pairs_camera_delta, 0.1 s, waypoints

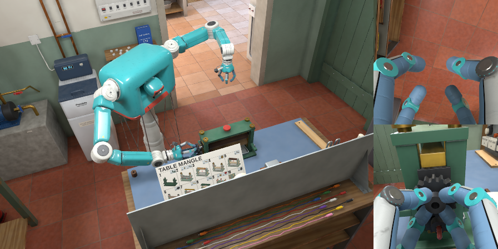R 43 134 1550, 96 -24 17, 23 97 4, 15, tips 0 -14 122, 14 0 122, 0 14 122, -14 0 121. L 258 -286 1808, 8 73 68, -98 -6 19, 35, tips 0 24 123, 24 0 123, 0 -25 123, -24 0 123. Base. Camera 1292, -8 -73 -67

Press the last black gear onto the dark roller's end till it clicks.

R: position x=+1 y=-1 z=+0 rotation rx=+0.0 ry=+0.0 rz=-0.1 grip=-15 thumb thumb_x=+0 thumb_y=+14 thumb_z=-7 index index_x=-21 index_y=+0 index_z=-13 middle middle_x=+0 middle_y=-21 middle_z=-13 ring ring_x=+20 ring_y=+0 ring_z=-12 | L: position x=+0 y=+0 z=+0 rotation rx=-0.1 ry=+0.2 rz=+0.0 grip=+1 thumb thumb_x=+0 thumb_y=-1 thumb_z=+0 index index_x=+0 index_y=+0 index_z=+0 middle middle_x=+0 middle_y=+0 middle_z=+0 ring ring_x=+0 ring_y=+0 ring_z=+0 | base forward=+0 left=+0 turn_left=+0.1
